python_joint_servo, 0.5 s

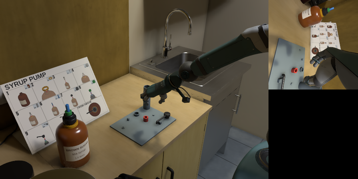R joints -10 2 126 4 -45, 554 71 950, 36 -37 -86, 72 69 0, 42, tips 15 19 125, 24 76 125, 6 75 125. Torso joints 507. Camera -4 781 1500, 61 -64 -48, -72 -69 0
arm.servo_j([-0.168, 0.041, 2.203, 0.077, -0.784])
arm.gripper.move(0.042)
arm.move_thumb(0.015, 0.019, 0.125)
arm.move_index(0.024, 0.076, 0.125)
arm.move_middle(0.006, 0.075, 0.125)
torso.move(0.507)

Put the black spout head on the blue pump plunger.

arm.servo_j([0.025, 0.145, 2.247, -0.007, -0.663])
arm.move_index(0.024, 0.075, 0.125)
